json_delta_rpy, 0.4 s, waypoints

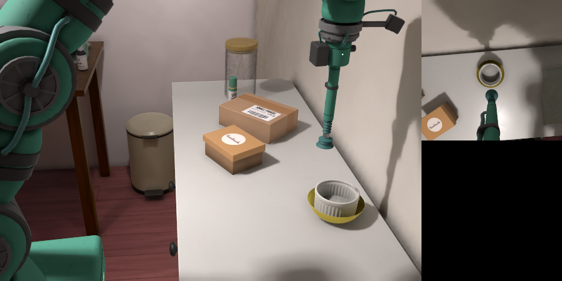R 609 248 164, 0 0 -100, 0 -100 0, 40. Camera 271 -461 585, 15 87 -48, 99 -17 0

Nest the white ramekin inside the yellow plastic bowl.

{"done": true}
